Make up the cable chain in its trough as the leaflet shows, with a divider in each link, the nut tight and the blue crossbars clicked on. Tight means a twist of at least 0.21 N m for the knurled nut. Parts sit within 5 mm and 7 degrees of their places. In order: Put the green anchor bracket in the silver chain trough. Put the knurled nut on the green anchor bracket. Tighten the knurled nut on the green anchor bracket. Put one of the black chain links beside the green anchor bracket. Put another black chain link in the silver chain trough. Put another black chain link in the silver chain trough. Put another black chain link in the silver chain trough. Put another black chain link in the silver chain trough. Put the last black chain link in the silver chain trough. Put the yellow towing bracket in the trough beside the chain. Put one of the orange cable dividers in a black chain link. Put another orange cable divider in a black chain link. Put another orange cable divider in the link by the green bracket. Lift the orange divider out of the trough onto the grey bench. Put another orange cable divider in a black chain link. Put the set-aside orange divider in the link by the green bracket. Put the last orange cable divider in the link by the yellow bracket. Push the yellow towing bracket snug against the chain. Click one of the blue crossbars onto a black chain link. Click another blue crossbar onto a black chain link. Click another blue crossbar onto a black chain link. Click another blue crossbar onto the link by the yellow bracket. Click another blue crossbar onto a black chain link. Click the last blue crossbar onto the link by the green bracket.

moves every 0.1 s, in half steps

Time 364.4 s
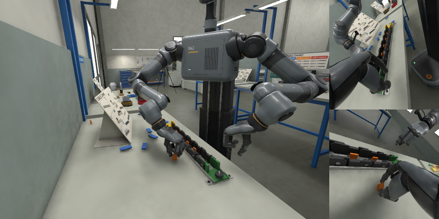C514 R507594411499600503593502463006t516531623i525563624m506544568r487541559e458522496 L564579391496600502577505436012t517474623i525434625m506456575r487460567e652526424

R503460501500502500500t502506499i499495499m500500497
R517438496504520495500t502505499i499496499r500501499
R532428490509540489500t502504499r500501500
R544442487513554484500i500496499m500500501
R554462483514562481500t502503499r500500501
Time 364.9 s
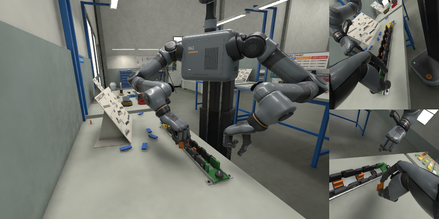C514 R515579409509599509576499434007t517531623i525564625m506544566r487542558e457521499 L564579391496600502577505436012t517474623i525434625m506456575r487460567e652526424

R558478482510566479500t501503499m500500502r500500502
R558486482508570476500r500499502
R561496483505572475500i500497499
R560510486502570474500m500500501
R548532489499556481500
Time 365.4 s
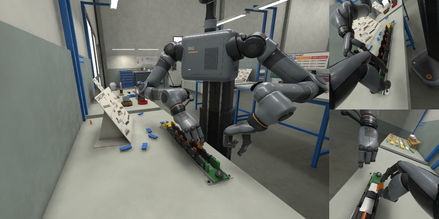C514 R532578403534594500520493402007t517530623i525564624m506544568r487541560e471538507 L564579391496600502577505436012t517474623i525434625m506456575r487460567e652526424

R532552493498536489500r500500501
R517558496498516494500m500500501
R504552499499504498500
R500530500
R500510500
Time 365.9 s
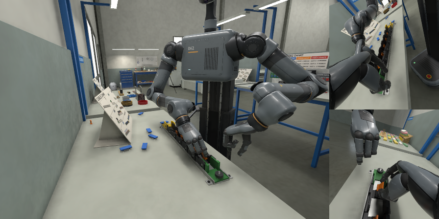C514 R535589402537593495508492401007t517530623i525564624m506544569r487541561e482545511 L564579391496600502577505436012t517474623i525434625m506456575r487460567e652526424

hold
hold
hold
R500502500499496498500
R500506500496494498500
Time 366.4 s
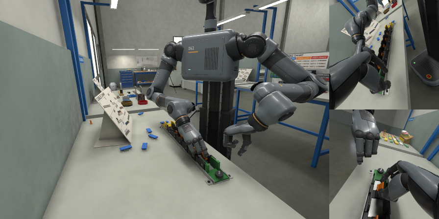C514 R535590402537593495510491401007t517530623i525564624m506544569r487541561e482545511 L564579391496600502577505436012t517474623i525434625m506456575r487460567e652526424

R500508500
R500508500499498498500
R500508500
R500506500
R500504500
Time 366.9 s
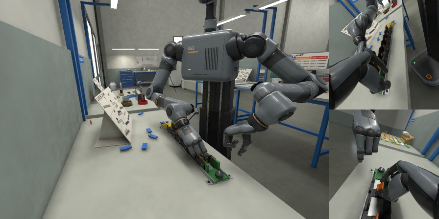C514 R536592402538592495511490401007t517530623i525564624m506544569r487541561e481545511 L564579391496600502577505436012t517474623i525434625m506456575r487460567e652526424

R500504500
R501504502
hold
R500502500
R500504500
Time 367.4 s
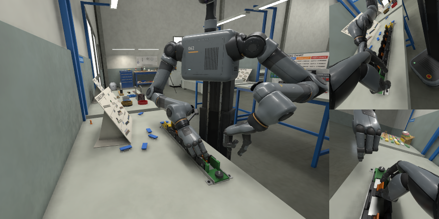C514 R536593402538592495511490401007t517530623i525564624m506544569r487541561e482545511 L564579391496600502577505436012t517474623i525434625m506456575r487460567e652526424

R500504500
R500504500
R500504500
R500498500
R500498500
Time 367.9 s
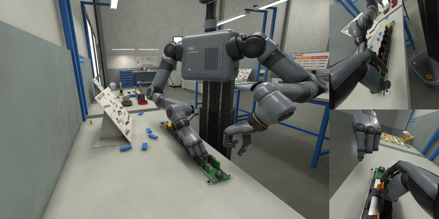C514 R536593402538592495511490401007t517530623i525564624m506544569r487541561e482545511 L564579391496600502577505436012t517474623i525434625m506456575r487460567e652526424

hold
hold
hold
hold
hold
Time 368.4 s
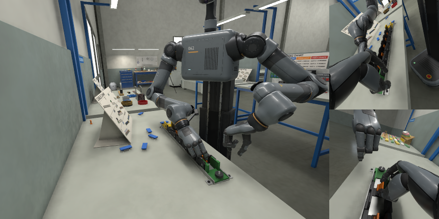C514 R536593402538592495511490401007t517530623i525564624m506544569r487541561e482545511 L564579391496600502577505436012t517474623i525434625m506456575r487460567e652526424

R496500498
R494500499498500501500
R493500500
R495500503497500507500
R500498507494504516500
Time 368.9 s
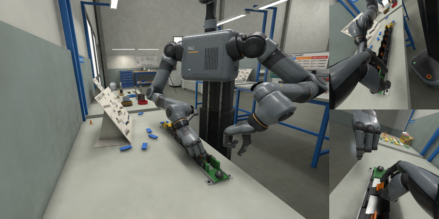C514 R534593402534594493511488401007t517530623i525564624m506544569r487541561e482545512 L564579391496600503577505436012t517474623i525434625m506456575r487460567e652526424

R507498510489506527500
R510500510488508535500
R508500512487508538500
R508500509488508535500
R508502509488508532500
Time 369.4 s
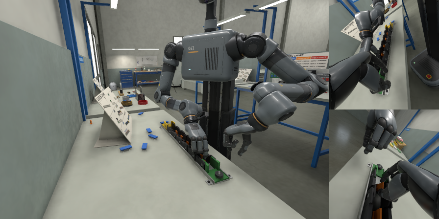C514 R535593405503598480510480402007t517530623i525564624m506544569r487541561e494550518 L564579391496600502577505436012t517474623i525434625m506456575r487460567e652526424

R507502510490506528500
R507502507497504524500t500503500
R506504498510502518500
R505504494520502515500
R505504489525500512500
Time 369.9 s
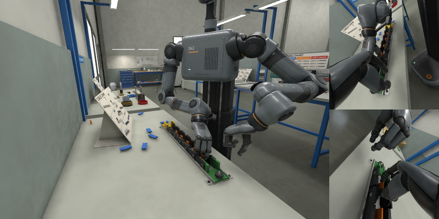C514 R537593405483598487511489401007t517531623i525564624m506544569r487541561e501551515 L564579391496600502577505436012t517474623i525434625m506456575r487460567e652526424

R506504491522500507500
R502502496512500504500
hold
hold
hold
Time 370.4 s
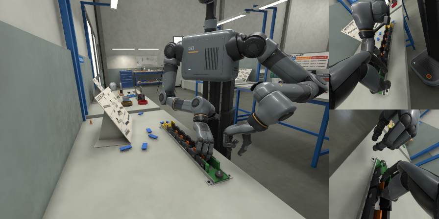C514 R537594404481598495511497401007t517531624i525564624m506544569r487541561e502551509 L564579391496600502577505436012t517474623i525434625m506456575r487460567e652526424

Rt500501500i500498500
Rt500501500i500499500
Rt500499500i500501500
Rt500498500i500502500
Rt500497500i500502500
Rt500497500i500503500
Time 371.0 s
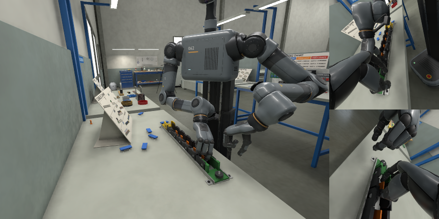C514 R537594404481598495511497401010t516529624i525566625m506544569r487541561e502551510 L564579391496600502577505436012t517474623i525434625m506456575r487460567e652526424

Rt500494500i500504500m500500501r500500501
Ri500502500m500500504r500499503
Ri500501500m500500505r500499504
Rr500499504
Rm500500502
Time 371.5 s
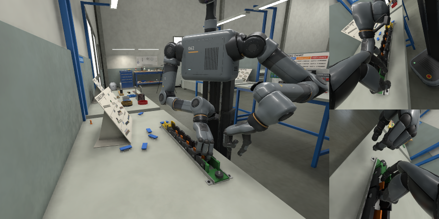C514 R537594404481598495511497401017t516523624i526569625m506544573r487540565e502551510 L564579391496600502577505436012t517474623i525434625m506456575r487460567e652526424

Rm500500501
Ri500501500m500500501r500500501
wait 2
Rt500495500i500505500
R500498500
hold
R502494499
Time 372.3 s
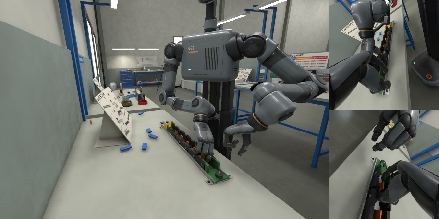C514 R537594404481598495511497401024t516518624i526575625m506544575r487540567e502551509 L564579391496600502577505436012t517474623i525434625m506456575r487460567e652526424

R500482500e492498496
R499468503
R492456510499498498500
R480450523499498496500
R460456549500498493500
